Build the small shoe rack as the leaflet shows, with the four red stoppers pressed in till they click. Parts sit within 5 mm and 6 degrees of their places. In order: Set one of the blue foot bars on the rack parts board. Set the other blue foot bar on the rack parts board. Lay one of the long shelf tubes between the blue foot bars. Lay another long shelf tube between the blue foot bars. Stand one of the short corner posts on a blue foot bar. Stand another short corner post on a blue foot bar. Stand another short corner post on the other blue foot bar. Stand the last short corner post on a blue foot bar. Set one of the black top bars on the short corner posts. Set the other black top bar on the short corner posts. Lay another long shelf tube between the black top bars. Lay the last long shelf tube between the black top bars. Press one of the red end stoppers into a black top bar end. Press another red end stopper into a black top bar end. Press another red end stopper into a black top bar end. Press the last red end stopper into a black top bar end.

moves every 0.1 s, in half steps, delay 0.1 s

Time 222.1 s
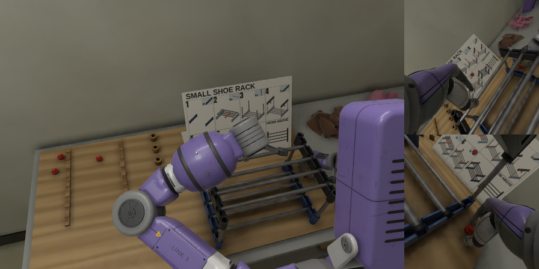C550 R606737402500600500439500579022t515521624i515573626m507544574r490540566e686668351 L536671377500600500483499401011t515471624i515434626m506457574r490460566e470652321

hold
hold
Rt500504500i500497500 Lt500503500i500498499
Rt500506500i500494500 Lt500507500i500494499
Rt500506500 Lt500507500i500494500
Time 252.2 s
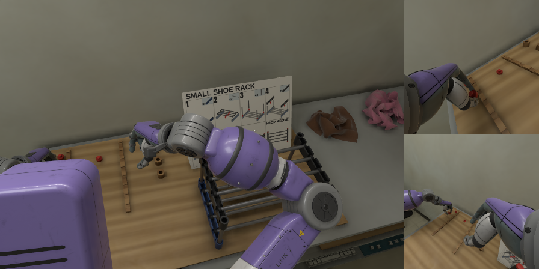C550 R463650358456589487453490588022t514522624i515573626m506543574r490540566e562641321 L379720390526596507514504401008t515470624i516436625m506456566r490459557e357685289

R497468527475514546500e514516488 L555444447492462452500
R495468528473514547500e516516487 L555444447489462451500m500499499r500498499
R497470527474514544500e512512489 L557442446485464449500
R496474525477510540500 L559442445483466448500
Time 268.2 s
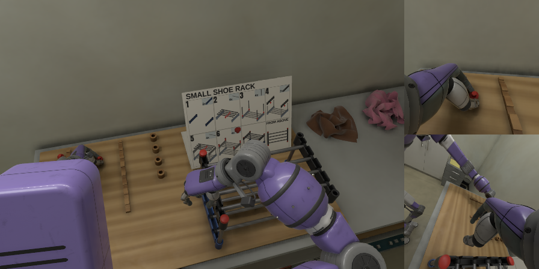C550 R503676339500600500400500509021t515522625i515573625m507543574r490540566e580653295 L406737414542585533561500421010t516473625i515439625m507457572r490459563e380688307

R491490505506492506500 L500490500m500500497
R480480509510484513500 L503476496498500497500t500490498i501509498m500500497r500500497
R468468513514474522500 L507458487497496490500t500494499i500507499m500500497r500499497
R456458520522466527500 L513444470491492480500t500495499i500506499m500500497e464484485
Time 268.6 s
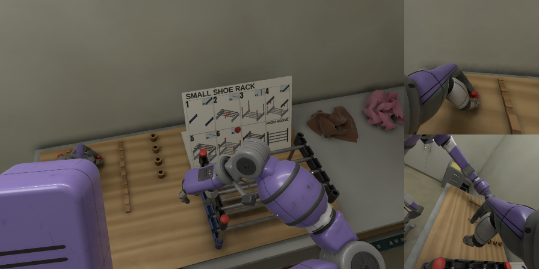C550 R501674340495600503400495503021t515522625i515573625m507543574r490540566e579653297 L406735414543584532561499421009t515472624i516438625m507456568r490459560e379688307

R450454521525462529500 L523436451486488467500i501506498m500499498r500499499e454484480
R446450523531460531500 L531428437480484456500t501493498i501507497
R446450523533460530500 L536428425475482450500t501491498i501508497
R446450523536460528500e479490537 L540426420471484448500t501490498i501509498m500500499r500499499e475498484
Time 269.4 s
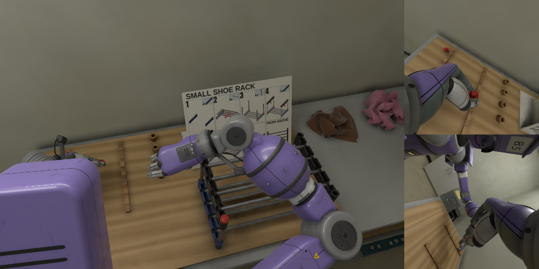C550 R479654350451582529421472445021t515522625i515573625m507543574r490540566e571651312 L419708390577559525560446441010t515472624i516438625m507455564r490457557e363684297

R445454524548472521500e467494543 L542426424465494449500
R449454524547476519500e468492538 L541422434463498450500
R453456522546478518500e469492535 L542414447462500448500
R460466518540484514500 L541404466462502448500
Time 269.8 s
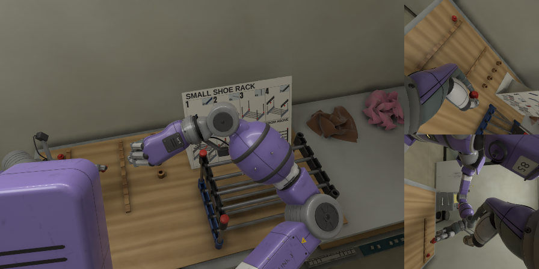C550 R465642356429558541442486420021t515522625i515573625m507543574r490540566e564650321 L430689372594528519533413465010t515472624i516439625m507455563r490457556e360684294

R473478513526490511500 L539398483460506449500
R485488506515496506500 L540392489460508449500
L539394492462510452500
R500500500503500501500 L537394493465512453500
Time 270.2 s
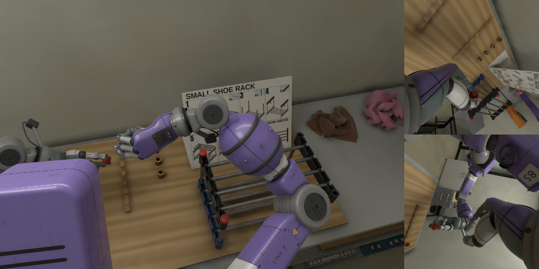C550 R458636359421543545450499413021t515522625i515573625m507543574r490540566e559649325 L438667367599497513498400492010t515472624i516439625m507455563r490457556e365682299

L534406495467514457500
L529422495473512464500
L520446496482508476500
L510472497490504487500
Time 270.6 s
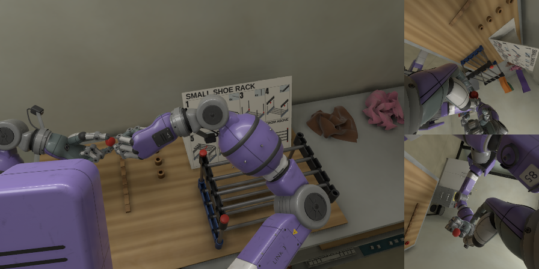C550 R458636359421542545450500413021t515522625i515573625m507543574r490540566e559649325 L446645365595470508469407517010t515472624i516439625m507455563r490457556e373678307

L503490501t501492498i501507498
Lt501495499i501505499m500500501r500500501
L500500500502500499500m500500502
Lr500501502
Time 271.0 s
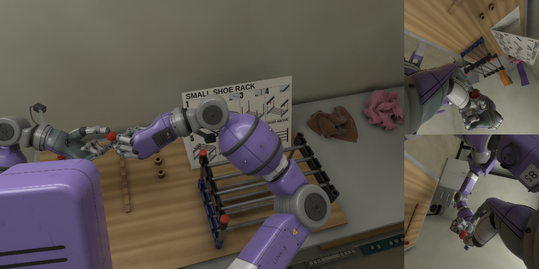C550 R458636359421542545450500413021t515522625i515573625m507543574r490540566e559649325 L447641365593465508464409522010t516472624i516438625m507455563r490457556e375678308

R497500502 Lm499500502r500501502
R491502505 L500502500
R483506510499500498500
R475510516
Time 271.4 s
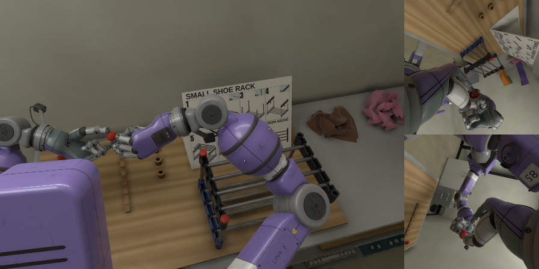C550 R458636360421542545450500413021t515522625i515573625m507543574r490540566e559649326 L447641365593464508463409521011t516472624i516438626m506456566r490458559e375678308

R470512516
R474514515
R479512512
R486508508
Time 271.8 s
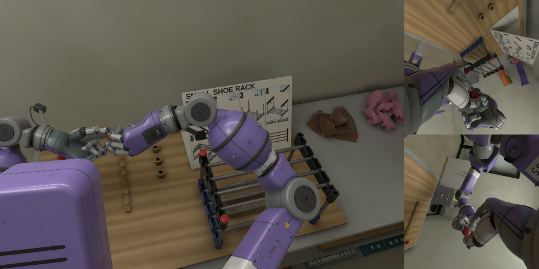C550 R452638363422543545450500413021t515522625i515573625m507543574r490540566e554650330 L447642365593464508463409521011t516472624i516438626m506456566r490458559e375678308

R491504505
hold
hold
hold
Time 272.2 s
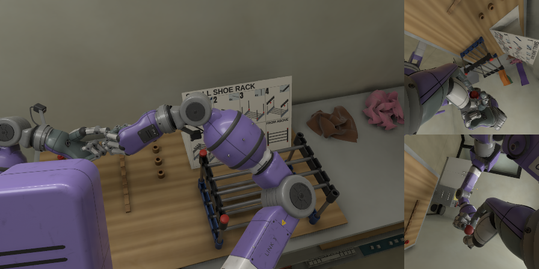C550 R450639364422543545450500413021t515522625i515573625m507543574r490540566e553650331 L447642365593464508463409521011t516472624i516438626m506456566r490458559e375678308

Rt500506500i500496500
hold
hold
Rt500505500i500496500
Rt499504500
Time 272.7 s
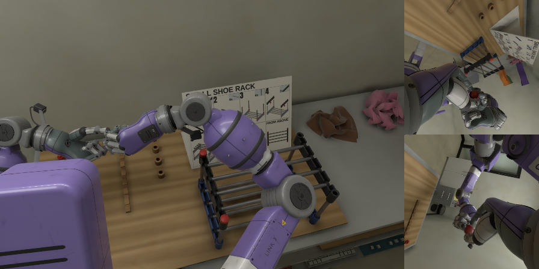C550 R450639364422543545450500413014t516527625i516569625m507543574r490540566e553650331 L447642365593464508463409521011t516472624i516438626m506456566r490458559e375678308

Rt499504500i499496500
Rt500499499i500496500
Ri500496500
Rt500503500i500499500
Rt501509499i501495499m500500499r500500499
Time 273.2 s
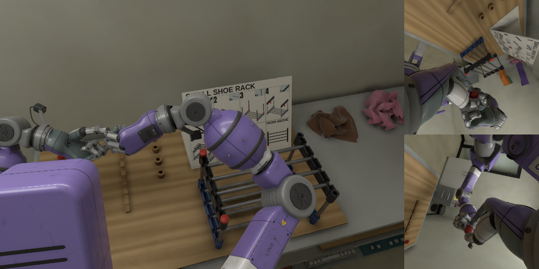C550 R450639364422543545450500413011t515528624i515565625m507543574r490540566e553650331 L447642365593464508463409521011t516472624i516438626m506456566r490458559e375678308

Rt501514497i502490497m500500497r500500497
Rt501515495i502486495
Rm500500497r500500497
Rt501515496i502486496m500500497r500500497
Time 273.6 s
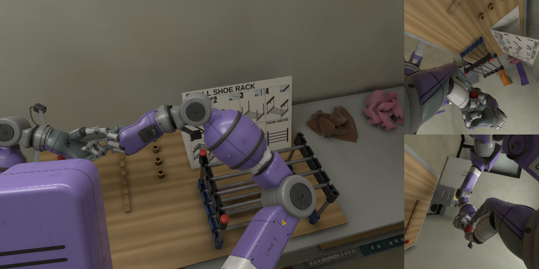C550 R450639364422543545450500413007t515531624i516564625m507543572r490540563e553650331 L447642365593464508463409521011t516472624i516438626m506456566r490458559e375678308

Ri502487496m500500497
Rm500500497r500500497
hold
Rm500500497r500501497 Lt500498499i500503499
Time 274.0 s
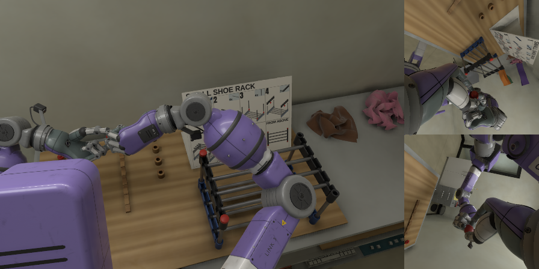C550 R450639364422543545450500413007t515531624i516563625m507543569r490540560e553650331 L447642365593464508463409521011t516472624i516438626m506456566r490458559e375678308

Lt501500500i500501500
Rm500500497r500501498 Lt500501500i500499500
Lt500502500i500498500
Lt500502500i500498500
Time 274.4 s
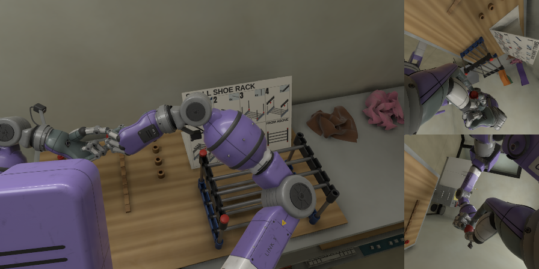C550 R450639364422543545450500413007t515531625i515563625m507544565r490541557e553650331 L447642365593464508463409521012t516473624i516437626m506456566r490458559e375678308

Rm500501499r500502499 Lt500503500i500497500
Lt500506500i500492500m500500502r500501503
Lt499504500i499493500m500499503r500501505
Lm500499504r500501505
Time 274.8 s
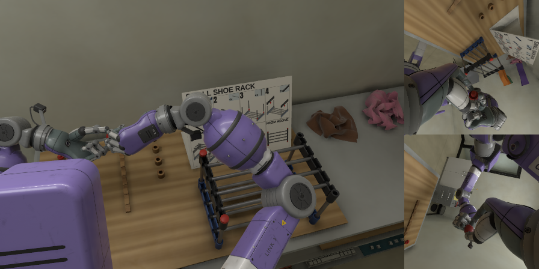C550 R450639364422543545450500413008t515531625i515564625m507544563r490543556e553650331 L447642365593464508463409521018t516477624i516432626m506456567r490459559e375678308

Lm500500502r500501504
R503500501 L497502502m500500502
R509498500498500501500 L490504506m500500502
R523500505491504500500 L479510512501500502500t500499500m500500502
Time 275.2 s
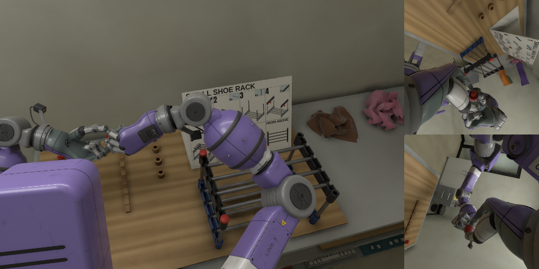C550 R450639364422543545450500413008t515531625i515564625m507545563r490544555e553650331 L447642365593464508463409521023t515479624i515427626m506455570r490460565e375678308

R541504516480510502500e523504483 L467518518504498507500m500500502
R560510531468516504500e533504473 L459524525509496516500
R575516545456522504500 L455524530515494531500
R584522556450528505500 L456522529522494543500m500501501
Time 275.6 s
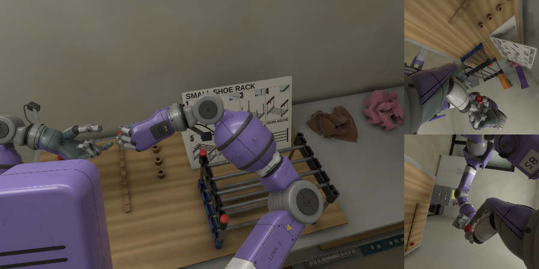C550 R458640367424548544445488418008t515531625i515564625m507545563r490544555e557651327 L440646369595469508468407518022t515479624i515427626m506455572r490460565e373677307

R589528561447532504500 L458526528526496552500
R589524561449534503500 L460522527530498554500m500501501
R586524560451534502500 L460522527530500554500m500500501
R584526561453536501500e517496481 L462524526530504554500
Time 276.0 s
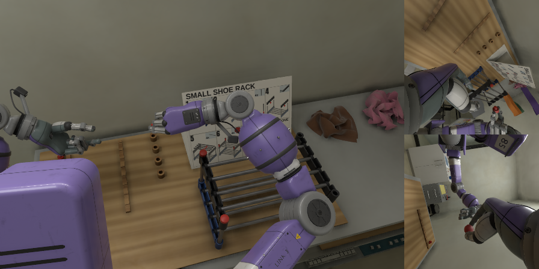C550 R477646379432561540430459442008t515531625i515564625m507545563r490544555e563654322 L431652374600501508501400499021t515479624i515427626m506456573r490460565e370665308

R584526561454540500500 L463522525528508555500
R587524562453542498500 L464522527528510555500
R589526561455544497500 L464522527528512555500
R588526559458544498500 L464526527527516556500
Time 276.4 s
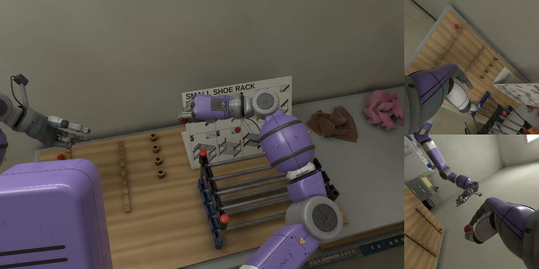C550 R493651390440572535420446475008t515531625i515564625m507545563r490544555e566653319 L424657379594534507535408480022t515479624i515427626m506456574r490460565e370656309

R586526555461546496500 L466524526524520555500
R591526548461548496500e507488492 L467524527523522554500
R595526534463550495500e515486485 L468526529520524553500
R601526522464552493500e519490476 L467526527518526554500
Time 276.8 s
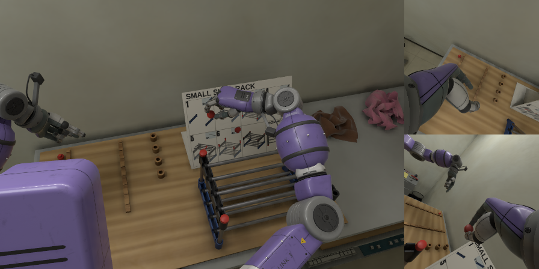C550 R514658403453584527419447524008t515531625i515564625m507545563r490544555e566652318 L415664386571570505565438455022t515479624i515427626m506456574r490460565e372651310

R603528512467550491500e518496474 L469528526516528553500
R603528509470552491500e518494474 L469528526512530555500
R605528508470554491500 L467530527509532554500
R601526506473554488500t502516495i502487496 L471526525507530549500
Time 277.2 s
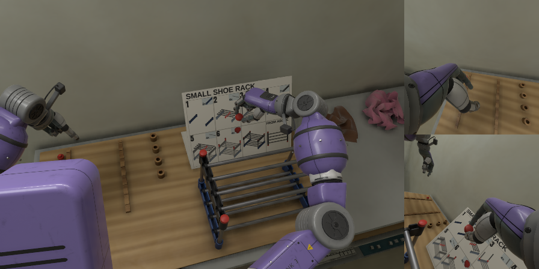C550 R537664407466592520434462565008t515531625i515564625m507545563r490544555e570650314 L406671391539592502571472435022t515479624i515427626m506456574r490460565e374648311

R604528506474556487500 L471528525503530546500e509494504
R605528508476556486500 L477522520502526540500e506492503
R605528508478556485500e498492501 L484516513501518527500
R600526507481554486500e496488505 L492508507501508513500
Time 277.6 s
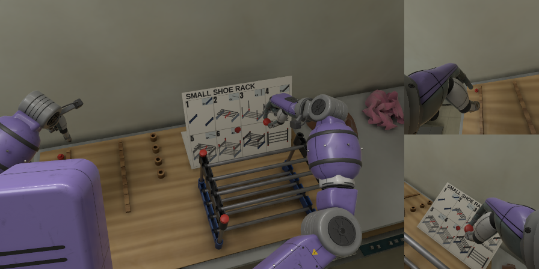C550 R557669408478597513459479589008t515532624i515564625m507545563r490544555e571650311 L400676396509600500562494422022t515479624i515427626m506456574r490460565e376647312

R600528507483556482500
R591534507486550483500 L498504501
R571534509490540485500 L500500500500500500500
R547534506494528490500 L500500500
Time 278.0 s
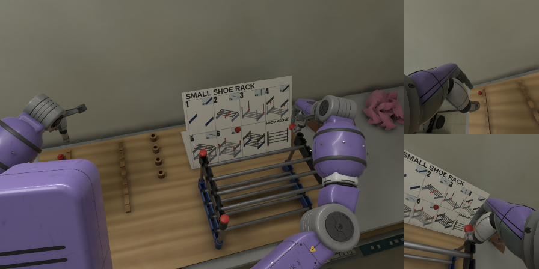C550 R581676409494600504501496600008t515532624i515564625m507545563r490544555e570648313 L398678397500600500558500418022t515479624i515427626m506456574r490460565e376647312

R523526504498514492500
R507516501
hold
R498502501500500500500
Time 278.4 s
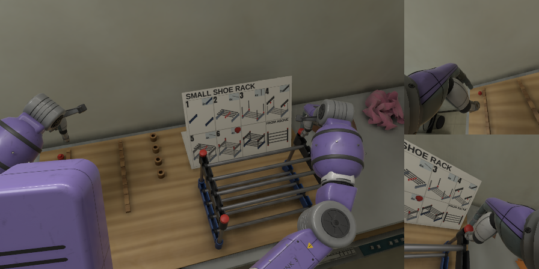C550 R588682409499600502514498599008t515532624i515564625m507545563r490544555e569649314 L398678397500600500558500418022t515479624i515427626m506456574r490460565e376647312

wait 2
R500500500
hold
R501502502
R501504502501500502500
R501506502
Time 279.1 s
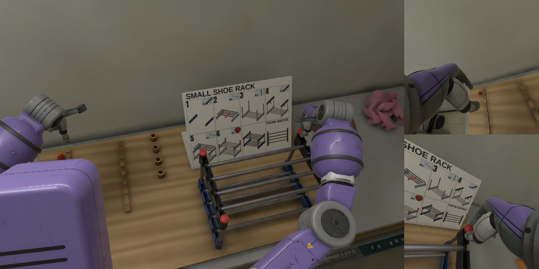C550 R588682409499600502514498599008t515532624i515564625m507545563r490544555e569649314 L398678397500600500558500418022t515479624i515427626m506456574r490460565e376647312

R501506502
R501508502
R501510502
R500510500
